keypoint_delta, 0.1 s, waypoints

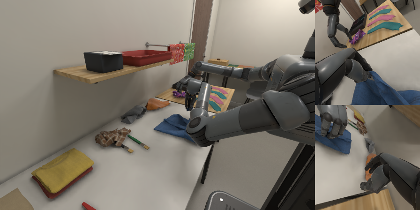R 220 399 1083, -7 100 5, -92 -4 -40, 40, tips 17 19 123, 26 75 124, 6 76 125, -15 75 121. L 240 436 866, 0 100 -1, -12 -1 -99, 0, tips 13 -37 123, 24 -50 125, 6 -53 127, -13 -47 121. Base. Camera 1317, 1 43 90, 100 -2 0

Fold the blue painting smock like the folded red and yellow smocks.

R500500500496499498504500502t500500500i500501500m500501500r500500500 L471509507501500500501500500t510459476i498525486m500516491r500500500
